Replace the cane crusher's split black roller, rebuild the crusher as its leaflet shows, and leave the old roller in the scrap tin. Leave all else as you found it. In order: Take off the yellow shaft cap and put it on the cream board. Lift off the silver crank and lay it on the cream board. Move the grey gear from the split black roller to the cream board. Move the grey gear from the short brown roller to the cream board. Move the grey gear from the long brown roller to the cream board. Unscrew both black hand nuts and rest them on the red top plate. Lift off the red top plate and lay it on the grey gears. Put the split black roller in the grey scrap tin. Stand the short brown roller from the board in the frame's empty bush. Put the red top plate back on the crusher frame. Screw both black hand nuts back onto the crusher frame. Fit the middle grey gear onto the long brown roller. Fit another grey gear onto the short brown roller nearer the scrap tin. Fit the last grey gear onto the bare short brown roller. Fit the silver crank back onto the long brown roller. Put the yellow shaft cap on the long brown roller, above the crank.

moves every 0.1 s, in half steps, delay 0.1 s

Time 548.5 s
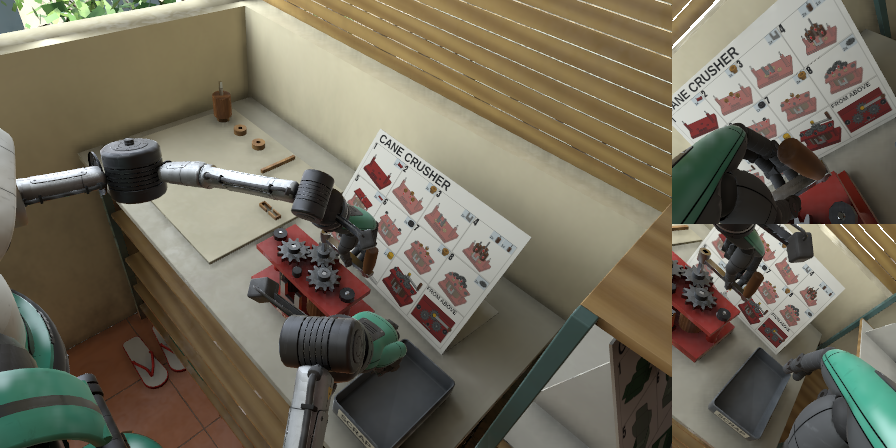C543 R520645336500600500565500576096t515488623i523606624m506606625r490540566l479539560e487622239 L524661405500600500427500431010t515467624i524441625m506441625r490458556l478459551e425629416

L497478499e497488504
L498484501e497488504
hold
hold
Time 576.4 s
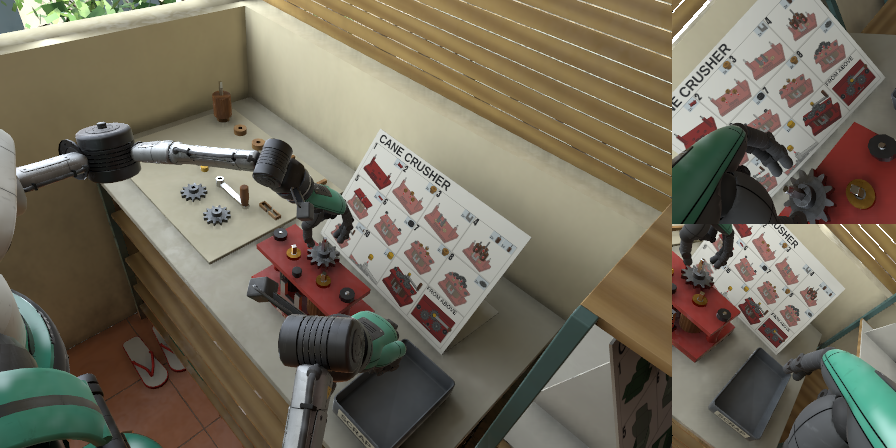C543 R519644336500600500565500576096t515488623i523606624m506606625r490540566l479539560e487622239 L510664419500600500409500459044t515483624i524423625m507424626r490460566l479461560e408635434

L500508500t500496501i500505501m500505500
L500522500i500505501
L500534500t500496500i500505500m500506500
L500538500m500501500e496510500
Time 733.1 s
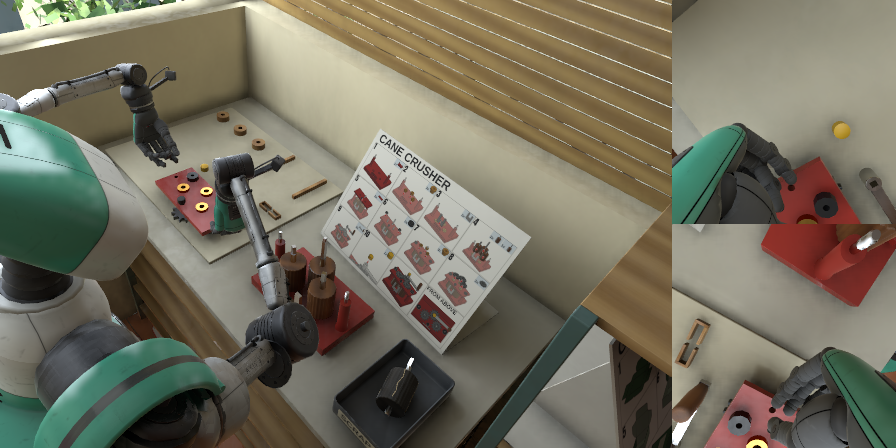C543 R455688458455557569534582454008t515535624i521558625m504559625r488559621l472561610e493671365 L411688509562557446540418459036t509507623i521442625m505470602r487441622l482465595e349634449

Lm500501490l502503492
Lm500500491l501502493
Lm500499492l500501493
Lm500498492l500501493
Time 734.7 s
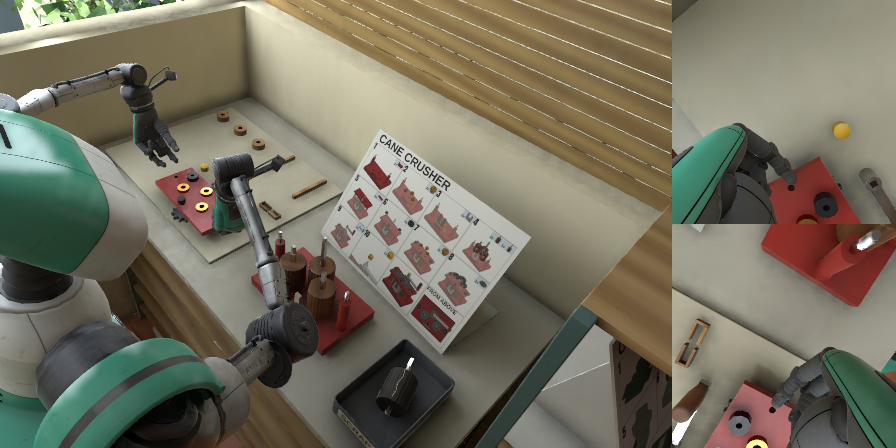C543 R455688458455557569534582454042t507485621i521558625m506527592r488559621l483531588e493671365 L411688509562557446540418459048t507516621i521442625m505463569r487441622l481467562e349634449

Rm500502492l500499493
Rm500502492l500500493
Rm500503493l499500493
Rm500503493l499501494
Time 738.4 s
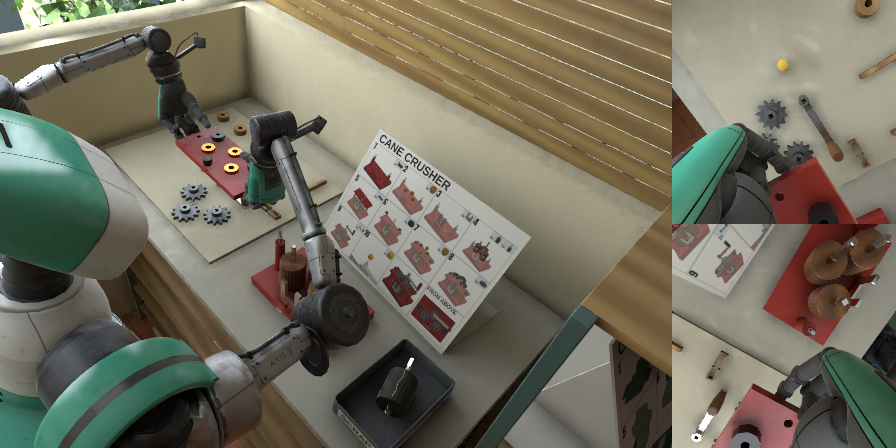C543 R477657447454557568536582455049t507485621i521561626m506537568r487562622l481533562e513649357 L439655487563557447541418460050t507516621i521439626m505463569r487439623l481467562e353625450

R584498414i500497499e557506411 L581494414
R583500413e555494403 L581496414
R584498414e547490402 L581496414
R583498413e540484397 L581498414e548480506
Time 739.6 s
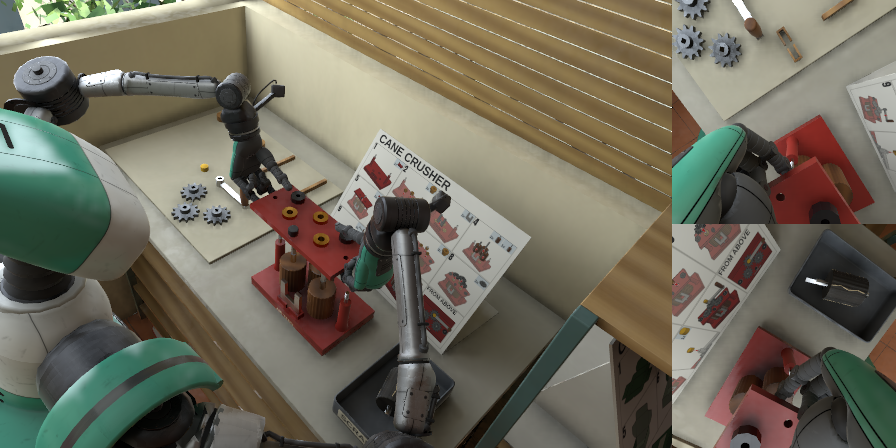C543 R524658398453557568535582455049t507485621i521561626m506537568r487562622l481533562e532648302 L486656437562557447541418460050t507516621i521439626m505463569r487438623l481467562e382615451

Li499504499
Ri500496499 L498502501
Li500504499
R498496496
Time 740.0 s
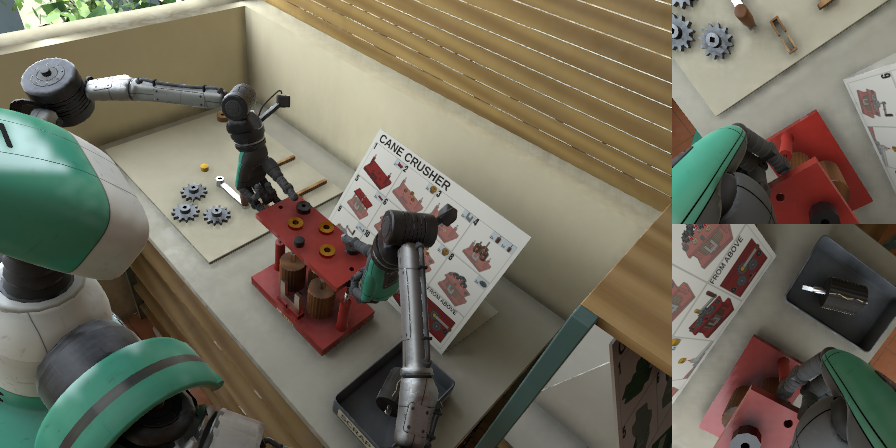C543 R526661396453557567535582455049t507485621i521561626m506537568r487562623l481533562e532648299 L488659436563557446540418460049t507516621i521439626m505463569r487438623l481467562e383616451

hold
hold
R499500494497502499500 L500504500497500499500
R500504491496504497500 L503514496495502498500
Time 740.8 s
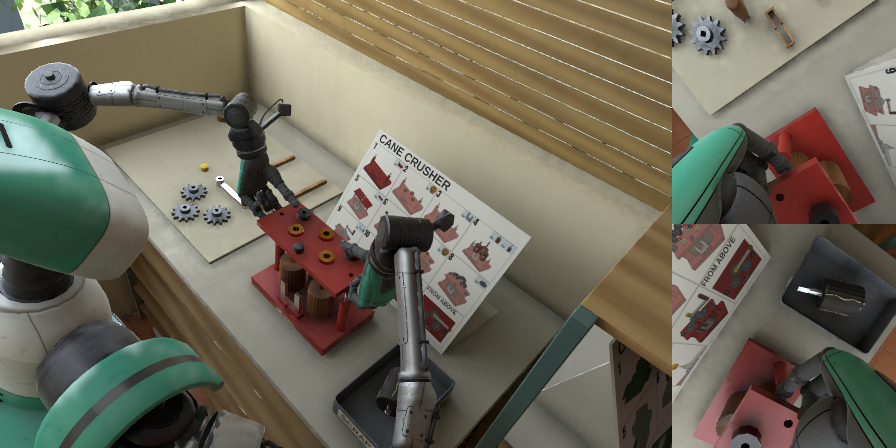C543 R526666395455559567536581453049t507485621i521561626m506537568r487562623l481533562e531649298 L489664435562555445539416462049t507516621i521439626m505463569r487438623l481467562e384619452

R499524498 L497526499
R499522498 L496522497
R499512498 L499512498
L499502498
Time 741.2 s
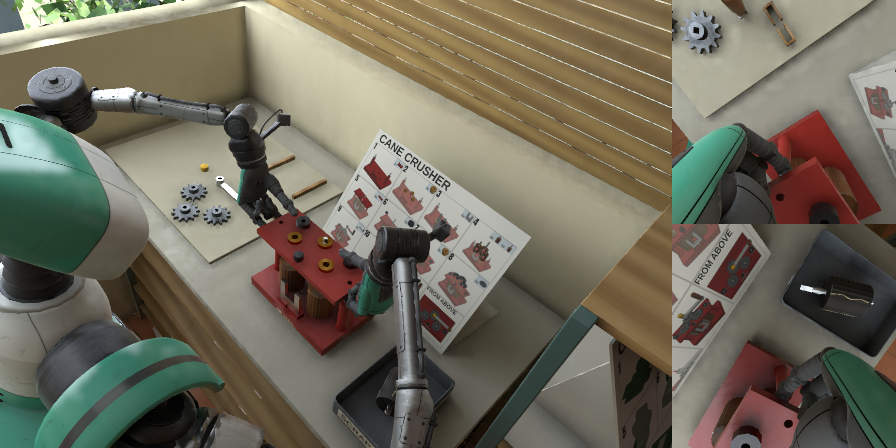C543 R526670395455559567536581453049t507485621i521561626m506537568r487562623l481533562e531651297 L489669435562555445539416462049t507516621i521439626m505463569r487438623l481467562e384621453

hold
Ri499497499
L497496499
R499500498498500501500 L497500499
R496506497497502504500 L498504501497502504500
R496512497 L498510501r501503499
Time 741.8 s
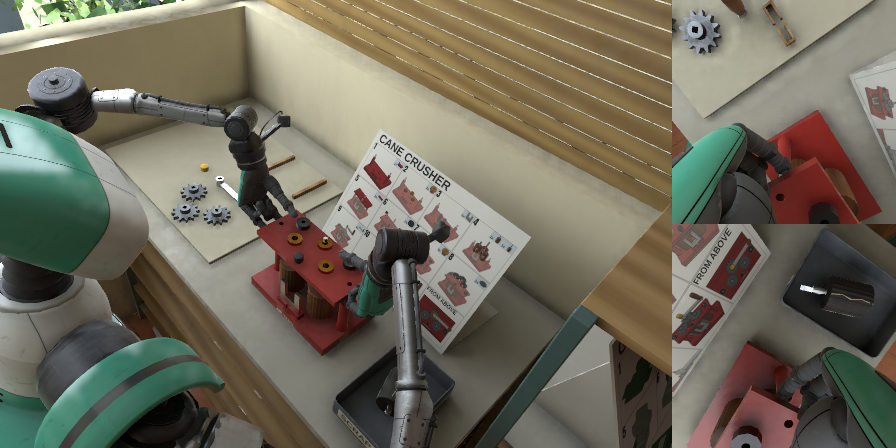C543 R526671395455559567535581453049t507485621i521561626m506537568r487562623l481533562e531651296 L489670435563555445539416462049t507516621i521439626m505463569r487438623l481467562e384621453

R498514496 L500512500
R499510498 L499512498
hold
R499498498
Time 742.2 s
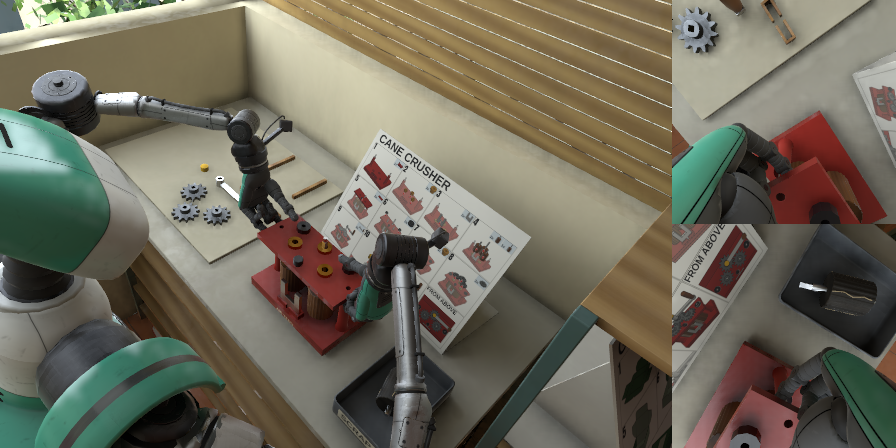C543 R526674395454559567534581452049t507485621i521561626m506537568r487562623l481533562e531652296 L489673435561555443540417462049t507516621i521439626m505463569r488438623l481467562e385622453

hold
L497496499
hold
R499502498498498501500 L496502497500498500500
R500508500 L496508497
R500514500 L496514497
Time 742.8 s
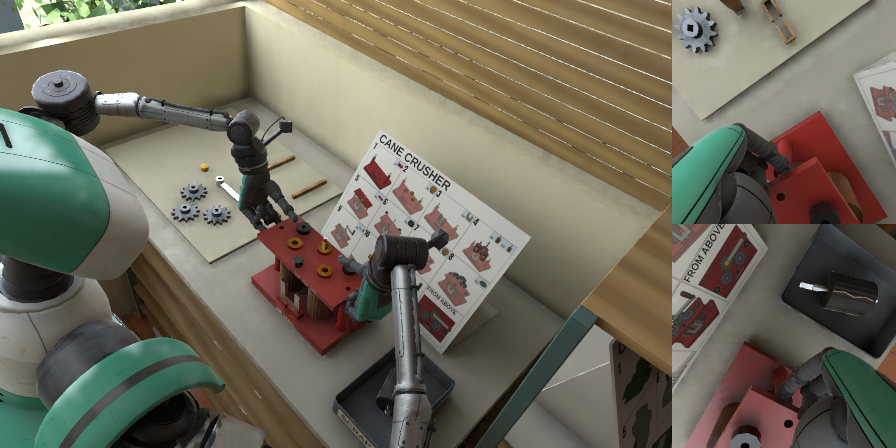C543 R526674395454559566534581452049t507485621i521561626m506537568r487562622l481533562e531652296 L489673435562555444540417462049t507516621i521439626m505463569r488438623l481467562e385623453

R499512498 L497514499
R498506496 L498508496
R500500496
R501498497 L499498498
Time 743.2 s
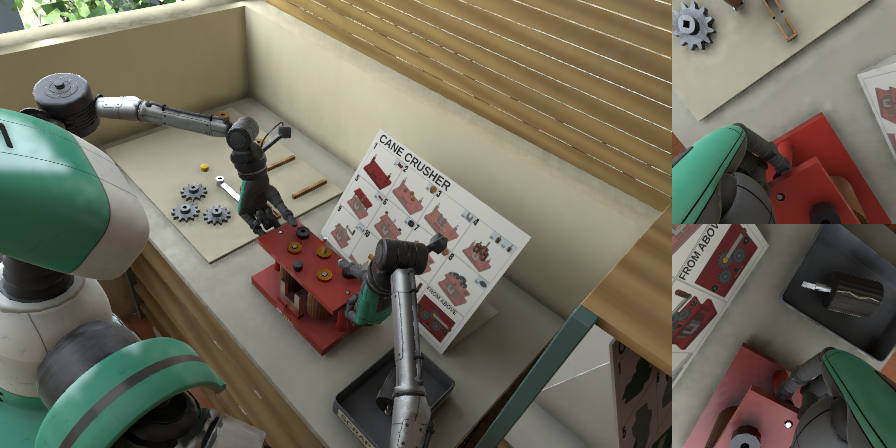C543 R526677395453559566534581451049t507485621i521561626m506537568r487562622l481533562e530653296 L489676435562555444541417463049t507516621i521439626m505463569r488439623l481467562e384624453

R500500500 L500500500
L499500503
R498500501 L499500503
R496500500 L496500500e499490498
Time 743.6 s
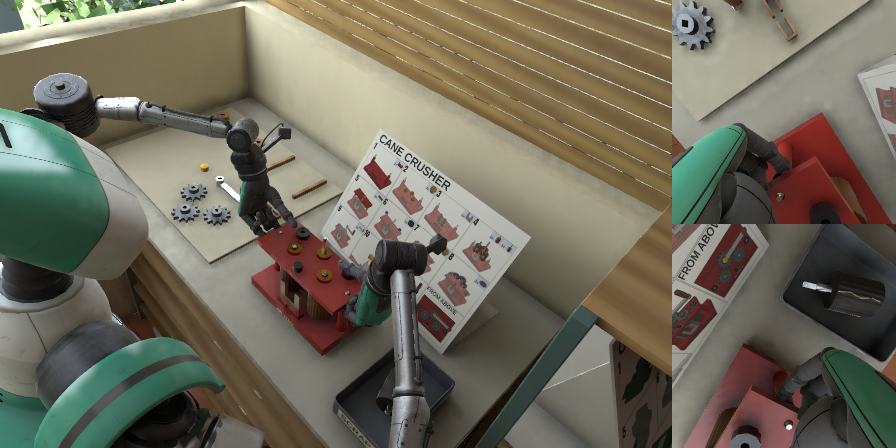C543 R526678395454559566534581451049t507485621i521561626m506537568r487562622l481533562e530653296 L489677435562555444541417463049t507516621i521439626m505463569r488439623l481467562e384624453

Le499490498
R496500497 L495498498
R497500495 L496500497
R497500495 L497500495
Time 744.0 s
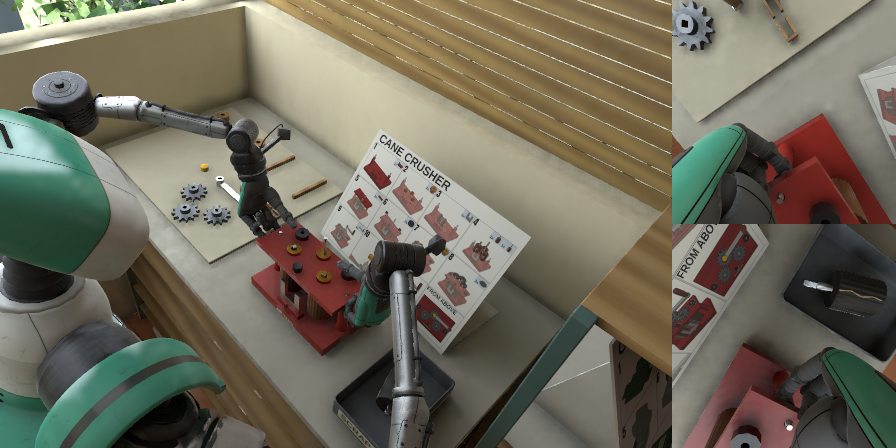C543 R526679395454559566534581452049t507485621i521561626m506537568r487562622l481533562e530653296 L489677435562555444541417463049t507516621i521439626m505463569r488439623l481467562e384623453

R500500496 L500502496
R501506497 L499506498
R502512499 L499512498
R500518500 L499518498i499501500
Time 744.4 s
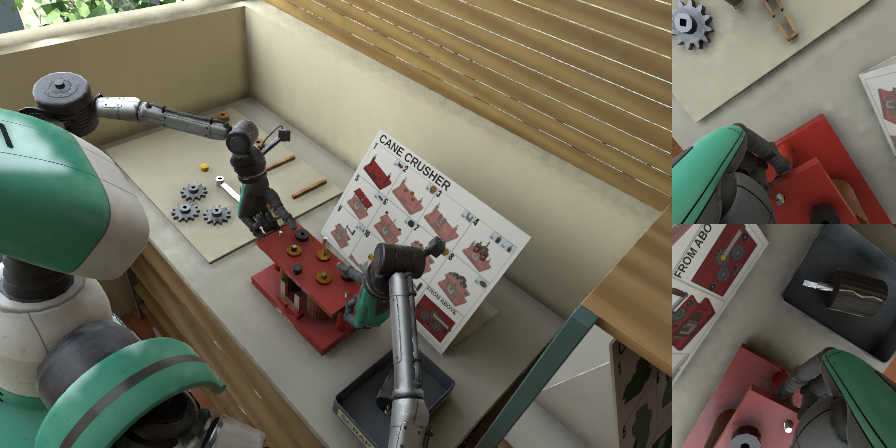C543 R526680395453559566534581452049t507485621i521561626m506537568r487562623l481533562e530654295 L489679435562555444540417463048t507516621i521441625m505463569r488439623l481467562e384624453

R499518498 L498518496
L496510497
hold
Li500499500
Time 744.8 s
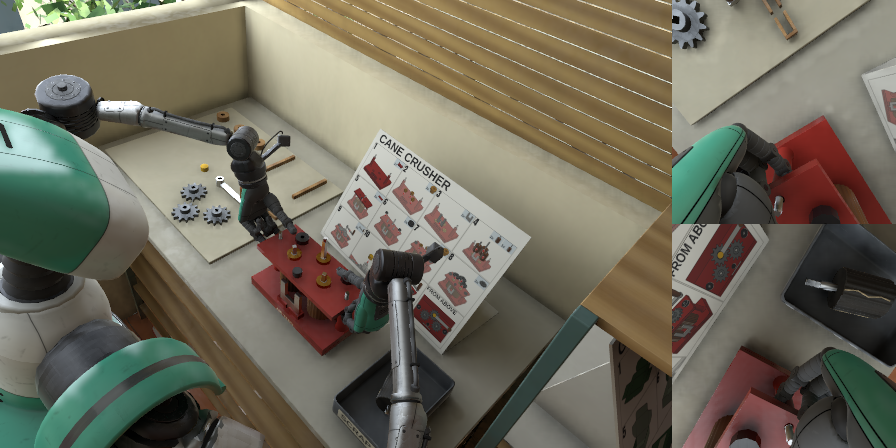C543 R526683395454559566534581452047t507485621i520558625m506537568r488559622l481533562e530654294 L489682435562555444540417463048t507515621i521443625m505463569r488441622l481467562e385625454

L498502496499500503500
hold
hold
R508500489 L489500508
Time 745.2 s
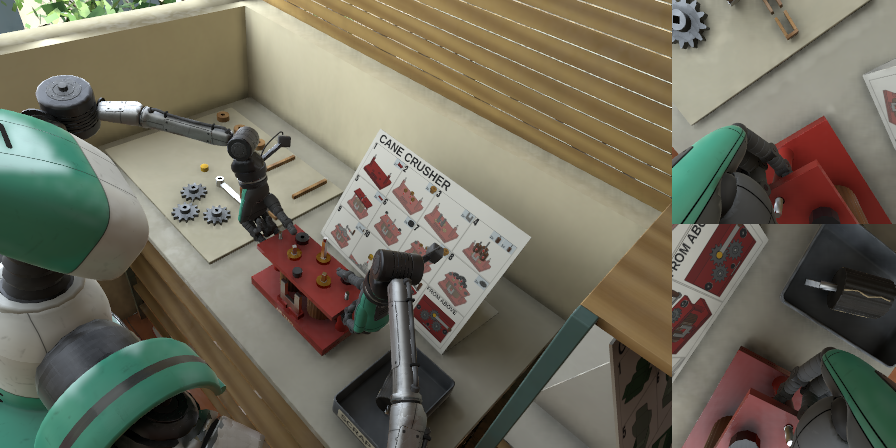C543 R526683395454559566534581451047t507485621i520558625m506537568r488559622l481533562e530654294 L489682435562555444541417463047t507515621i521443625m505463569r488441622l481467562e385625454

R516498480 L480498518
R521488475 L477488521
R517472482 L481474519
R512450489 L489452513
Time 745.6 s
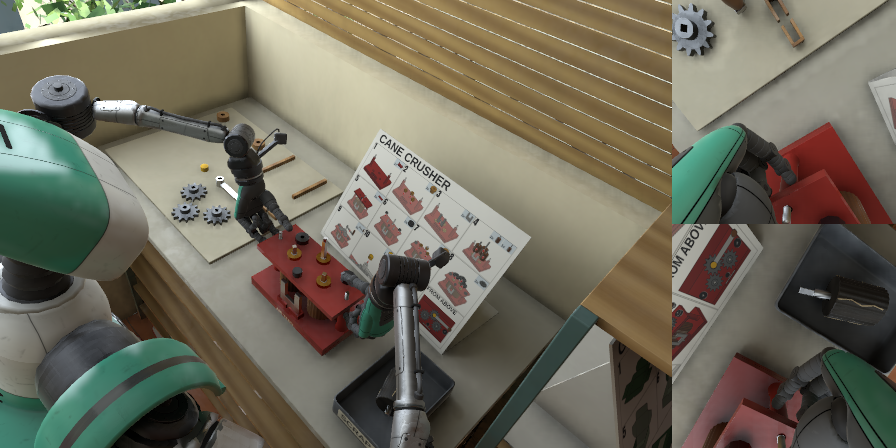C543 R529682391454559566534581451047t507485621i520558625m506537568r488559622l481533562e530653291 L485680438561555444541417463048t507515621i521442625m505463569r488441622l481467562e381625454

R504434495 L495436507
R502436499 L498436501
R500452500 L500452500
R500474500 L500474500
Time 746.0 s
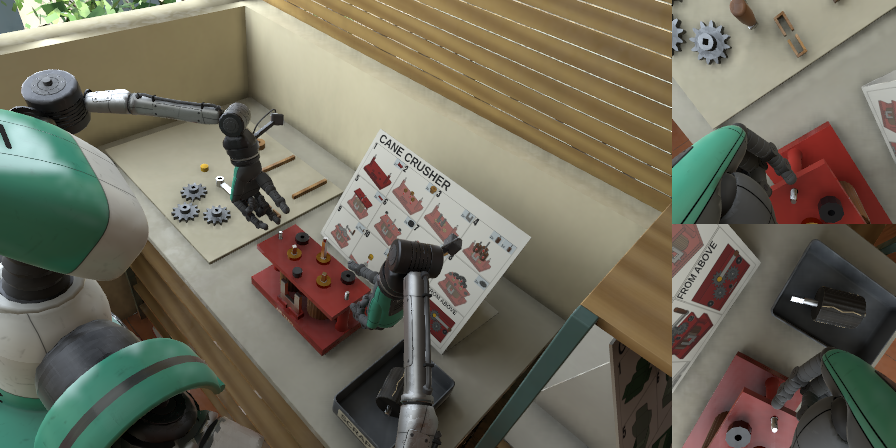C543 R530671390454559566534581452047t507485621i520558625m506537568r488559622l481533562e530651293 L484670440561556444541417463048t507515621i521442625m505463569r488441622l481467562e380622453

hold
hold
hold
R499498498500492496500 L499498498504506500500
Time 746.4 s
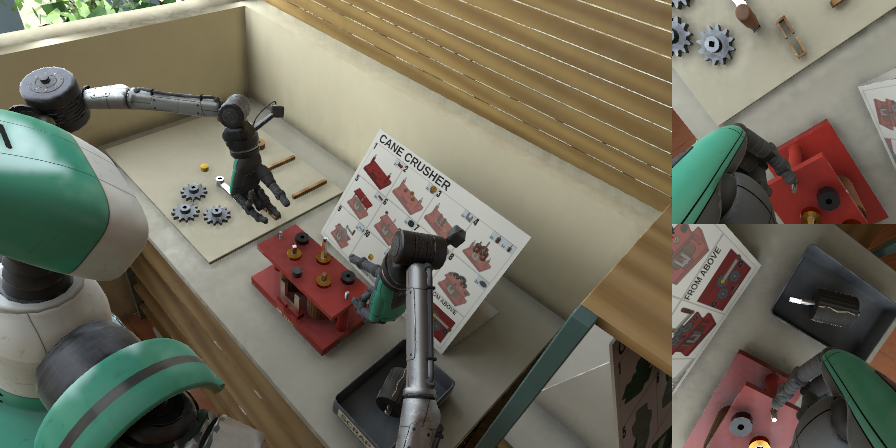C543 R530668390454559566534581451047t507485621i520558625m506537568r488559622l481533562e531650294 L484667440561556444541417463048t507515621i521442625m505463569r488441622l481467562e380621453

R499496498498486492500 L499496498507512501500e505488497
R497494499496478488500e504492512 L499494498513522502500
R497494499496472484500 L500492500517528502500
R497494499495468482500 L500492500520532503500
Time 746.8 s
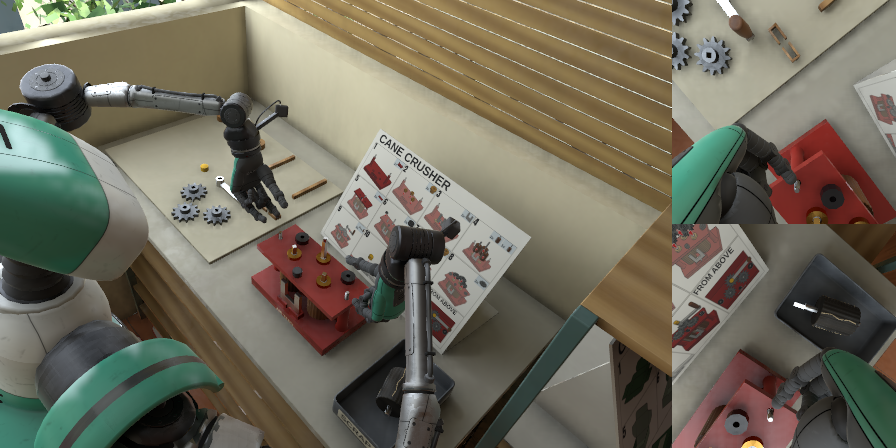C543 R530667390450564558547577456047t507485621i520558625m506537568r488559622l481533562e531649296 L484666439553561441536421451048t507515621i521442625m505463569r488441622l481467562e382619452

R497494499495466482500 L499490498520532503500
R496492500495466482500 L498492496520534503500
R496492500494466480500 L499492498520534503500
R496492500494468480500 L499492498520532503500
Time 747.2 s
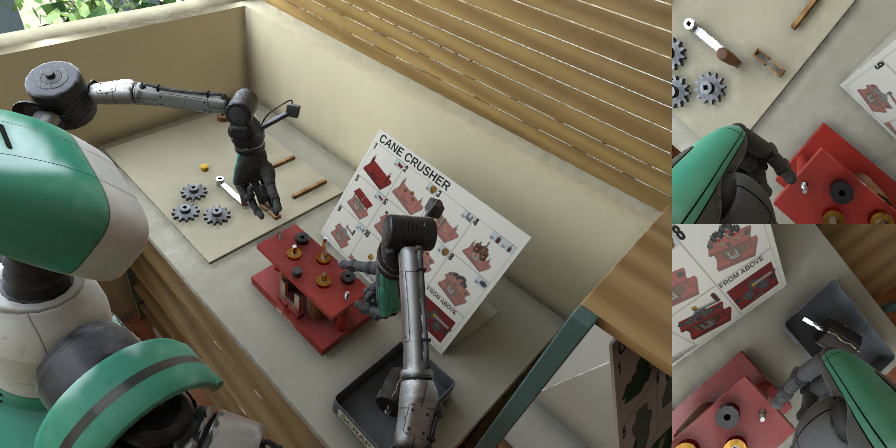C543 R529667389446572545563569465047t507485621i520558625m506537568r488559622l481533562e532648299 L483665439539569439526428435048t507515621i521442625m505463569r488441622l481467562e385618452

R496492500495468482500e503484510 L499490498520532503500
R496494500495466482500e503476505 L498490496520532503500
R496492500497466481500 L497492495520534503500
R495492498496466480500e502480508 L497492495520534503500
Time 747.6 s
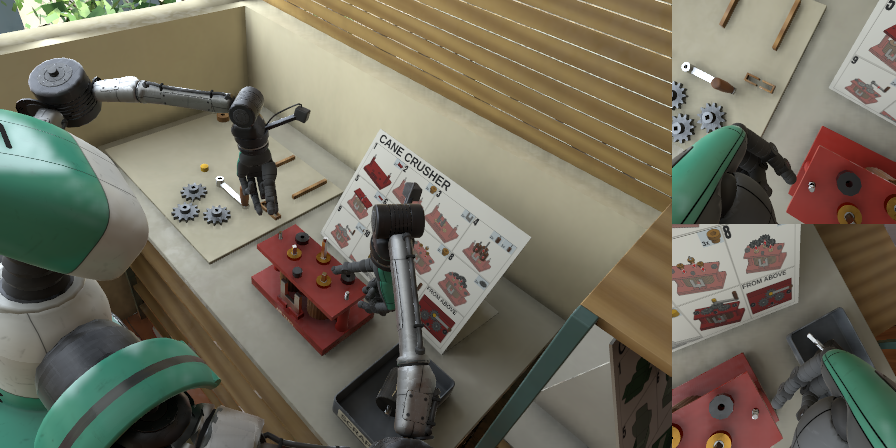C543 R528666388448581527579558481047t507485621i520558625m506537568r488559622l481533562e533644302 L482664439522579443509440420048t507515621i521442625m505463569r488441622l481467562e388615451

R495492498494466480500e502478504 L498492496520534503500
R495492498495466482500e502480504 L498492496520532503500
R493494499495468482500e501488506 L497492495520532503500
R493494499495468482500 L497492495520532503500
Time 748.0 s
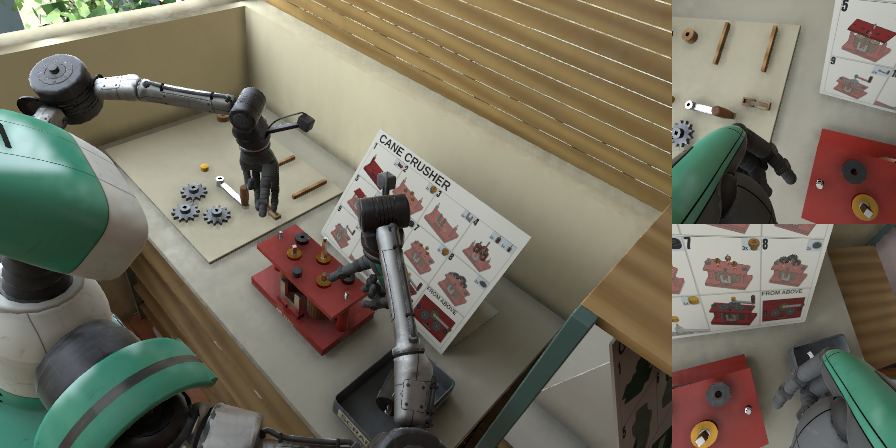C543 R527665388453587514588548497047t507485621i520558625m506537568r488559622l481533562e533641302 L481663438510586450493451413048t507515621i521442625m505463569r488441622l481467562e389613450

R493492499495466482500 L498492496520534503500
R495494498495466482500 L497494495520534503500e505484493
R495494498495466482500 L499492494520532503500
R495494498495468482500 L499492494520532503500
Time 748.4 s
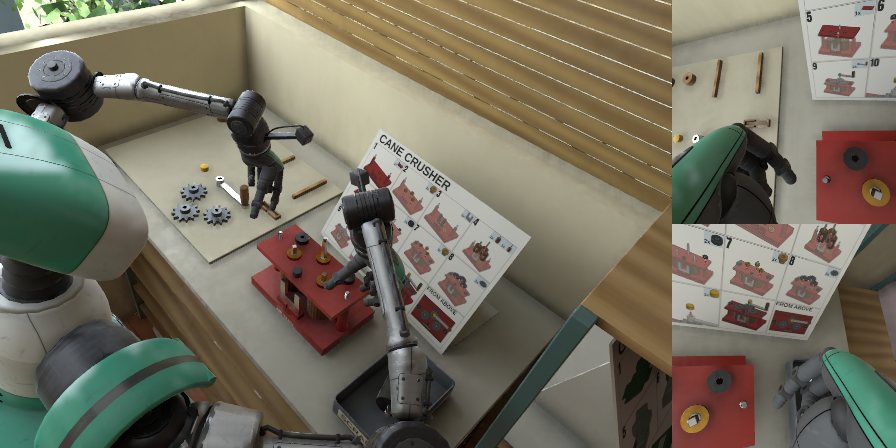C543 R527664387463593500592537516047t507485621i520558625m506537568r488559622l481533562e533640304 L480662438497592462473463411048t507515621i521442625m505463569r488441622l481467562e390611449

R493494499495470482500 L497494495518530504500
R493496499497476486500 L495494496514524501500
R495496498499482489500 L496496497512516501500
R499498498500490496500 L499498498
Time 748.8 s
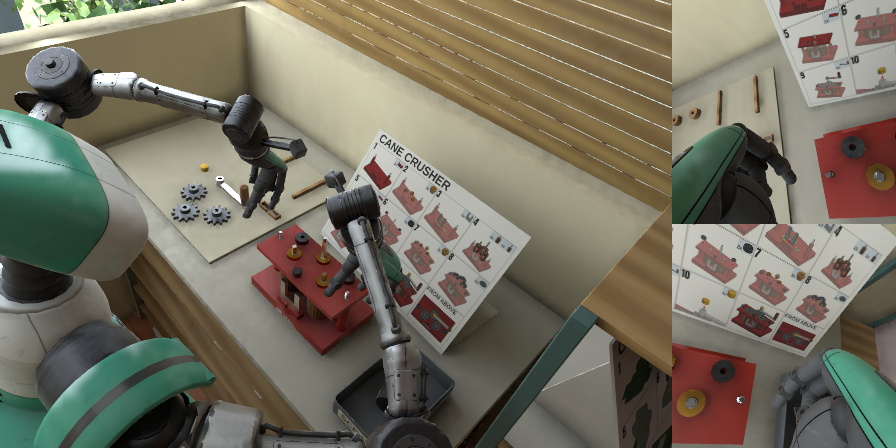C543 R526663386474596491590527533047t507485621i520558625m506537568r488559622l481533562e533639305 L480661437489596475457472414048t507515621i521442625m505463569r488441622l481467562e390609448

L499498498503504501500
R500500500 L500500500
L500500500
hold
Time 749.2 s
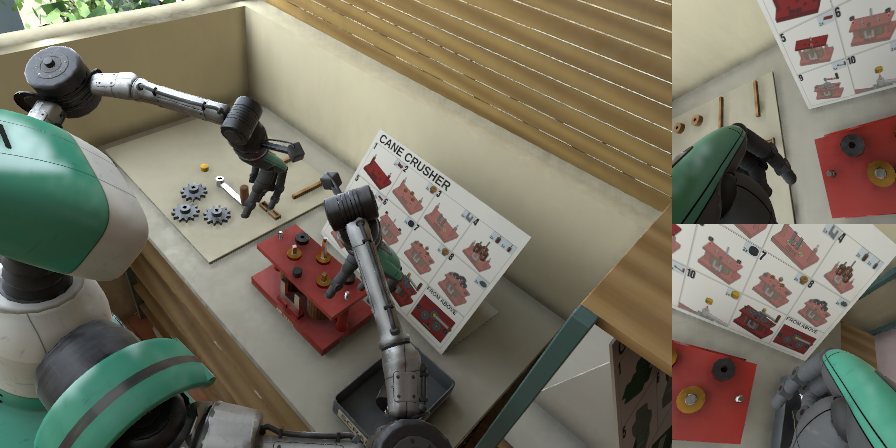C543 R526663386475596491590526536047t507485621i520558625m506537568r488559622l481533562e533639304 L480661437488597477455474414048t507515621i521442625m505463569r488441622l481467562e390608448

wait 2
Li501493502m500500504r500501499
Lt503499501i502478504m500499523r501510492l500499500
Lt506498502i502463501m500476547r502520473l499498499
Lt507497502i502463497m500446549r502518457l499497500
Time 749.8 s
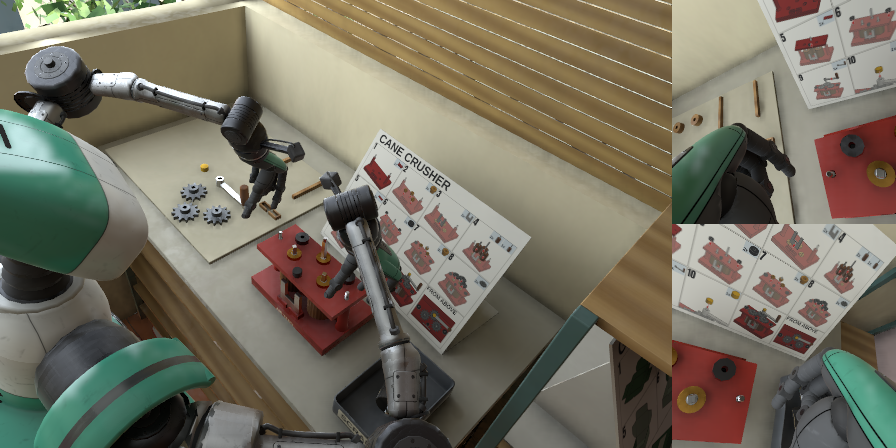C543 R526663386475596491590526536047t507485621i520558625m506537568r488559622l481533562e533639304 L480661437488597477455474414060t510515622i523419629m505460596r489454610l481466562e390608448

Li501475495m501442530r501505459l499497500
Lm501458508r500498475l499497499
Lm501477500r500498489
Lr500499496l499498498
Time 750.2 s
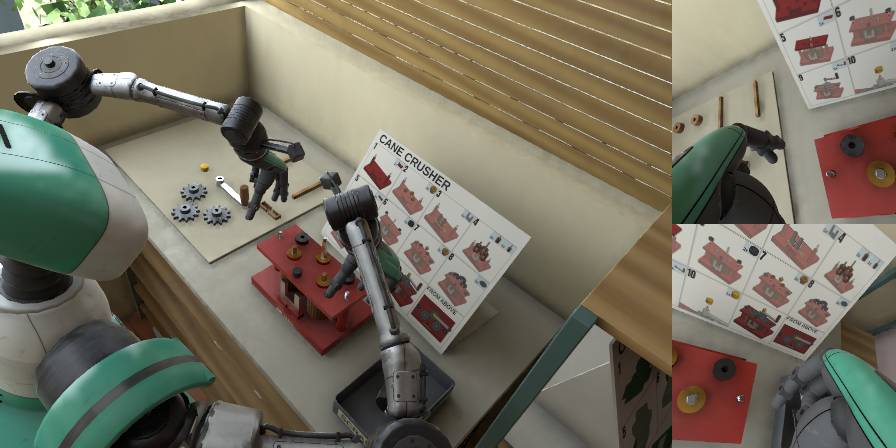C543 R526663386475596491590526536047t507485621i520558625m506537568r488559622l481533562e533639304 L480661437488597477455474414096t515512623i524394624m506398625r490460568l479462561e390608448

Ri501501501 Lr500500498l500499499
Rt501500500i501508502m500500505r500499500 Lm500499500
Rt503501501i502523504m500505526r501490492l500501500
Rt506502501i502537501m500525547r502479472l499502499
